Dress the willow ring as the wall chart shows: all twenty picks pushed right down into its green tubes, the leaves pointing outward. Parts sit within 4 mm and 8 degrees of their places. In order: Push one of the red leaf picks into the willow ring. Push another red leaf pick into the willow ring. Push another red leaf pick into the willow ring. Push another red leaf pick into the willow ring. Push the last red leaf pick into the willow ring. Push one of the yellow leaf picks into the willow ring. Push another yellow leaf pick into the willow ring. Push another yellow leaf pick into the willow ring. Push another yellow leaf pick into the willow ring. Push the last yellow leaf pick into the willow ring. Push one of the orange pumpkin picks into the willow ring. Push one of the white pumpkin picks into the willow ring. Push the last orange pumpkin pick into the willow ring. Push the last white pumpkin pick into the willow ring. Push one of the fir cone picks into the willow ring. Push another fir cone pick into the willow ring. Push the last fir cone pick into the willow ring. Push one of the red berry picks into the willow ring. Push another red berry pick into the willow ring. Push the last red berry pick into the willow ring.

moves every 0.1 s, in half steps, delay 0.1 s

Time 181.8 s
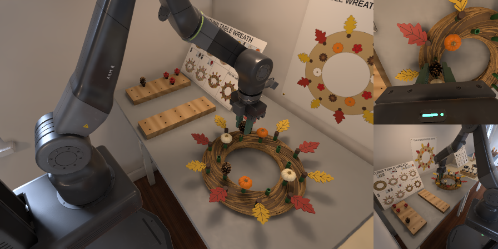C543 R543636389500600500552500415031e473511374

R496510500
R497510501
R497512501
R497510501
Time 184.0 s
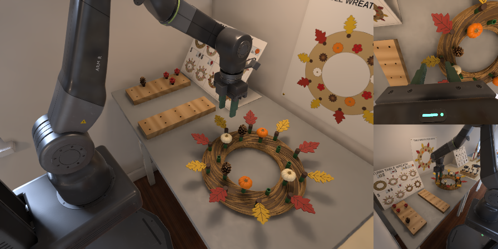C543 R526624405500600500552500415046e457504376

R416500575
R415500577
R417500578
R416502575
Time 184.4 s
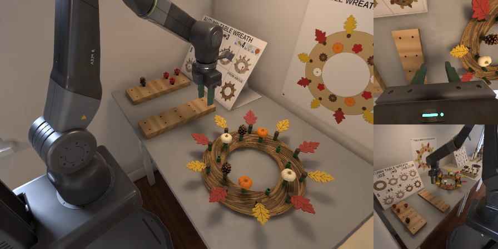C543 R509624422500600500552500415046e448502382

R416502575
R416502575
R415502577
R415502577
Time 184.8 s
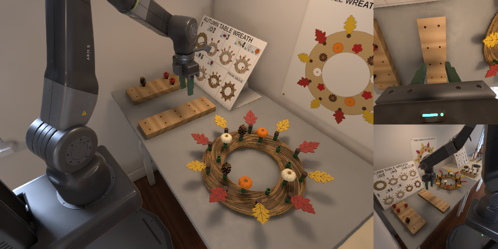C543 R491624438500600500552500415046e440502388

R418502577
R418502577
R417500578
R415502577
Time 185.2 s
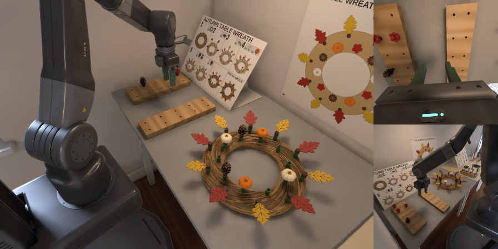C543 R474624454500600500552500415046e433504395

R416502575500500500500
R416502575
R416504575
R419508575
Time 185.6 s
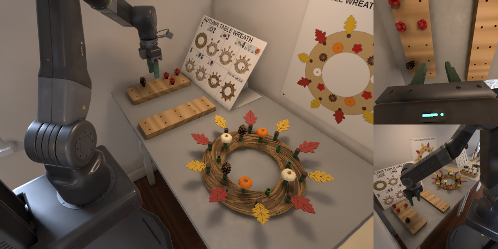C543 R456624470501600500552499415046e425508403

R425524569
R436538559
R458542538
R481536516
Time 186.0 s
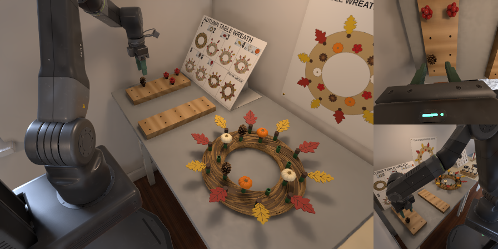C543 R443631483501600500552499415046e419515413

R493522503
hold
hold
hold
hold
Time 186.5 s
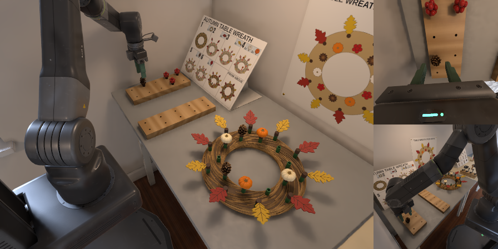C543 R442633483500600500552500415046e419516414

R498502499
R498504499
R498504499
hold
hold
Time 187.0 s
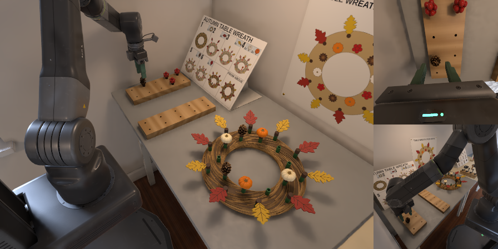C543 R443634483500600500552500415046e419516414

R497520501
R497538501
R497548501
R497546501
R497536501
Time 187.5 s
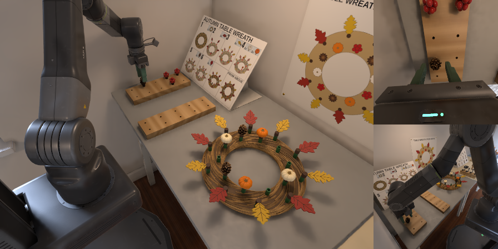C543 R443641483500600500552500415046e420520419

R497522501
R497510501
hold
hold
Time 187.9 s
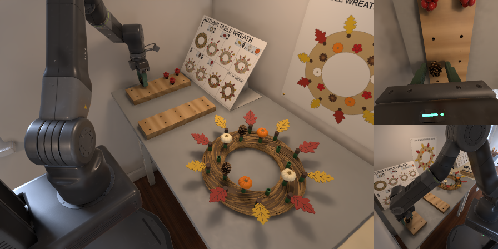C543 R443645483500600500552500415046e420521420

R497502501500500500460
R497502501500500500460
R497502501500500500460
R498502499500500500463
hold
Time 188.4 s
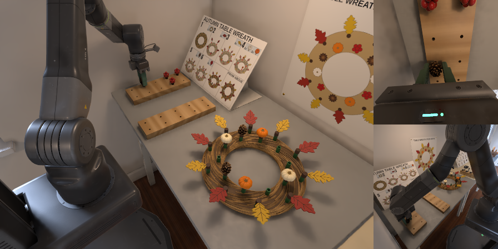C543 R443645483500600500552500415031e420521420

hold
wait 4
R496492500
R496480500
R497464501
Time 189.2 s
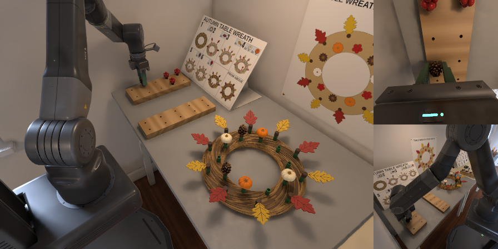C543 R443643483500600500552500415031e420520419

R498454499
R503440495
R511428490
R528424473
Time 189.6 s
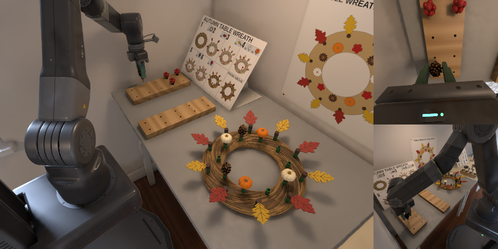C543 R444630482500600500552500415031e420514412

R544430454
R560452440
R569476432
R574494428
